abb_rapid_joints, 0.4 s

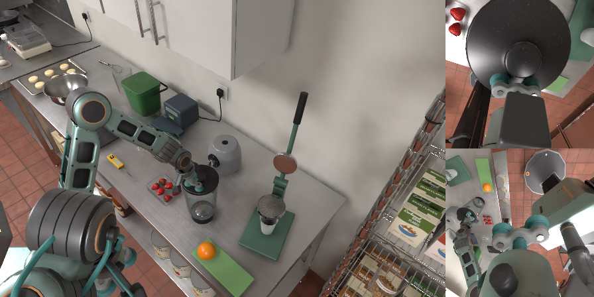R joints 168 8 57 67 -24 -108 108, 322 -5 705, -4 16 -99, -51 -85 -12, 40. L joints 170 29 -30 125 16 -16 13, 391 517 241, 23 11 -97, 83 -54 13, 0. Torso joints 789. Camera 485 -211 1181, 1 70 -71, 100 -2 0
T_ROB_R: MoveAbsJ [167.8,8.0,57.0,67.2,-24.1,-107.8,108.4], vmax, fine, tool0;
T_ROB_R: g_MoveTo 40.0;
T_ROB_L: MoveAbsJ [169.8,28.7,-30.0,124.6,15.9,-15.6,12.5], vmax, fine, tool0;
T_ROB_L: g_MoveTo 0.0;
Set_torso [789.3];

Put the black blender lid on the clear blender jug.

T_ROB_R: MoveAbsJ [167.8,8.2,56.8,67.6,-24.3,-107.6,108.3], vmax, fine, tool0;
T_ROB_L: MoveAbsJ [167.6,27.8,-30.9,126.3,13.0,-11.5,12.9], vmax, fine, tool0;
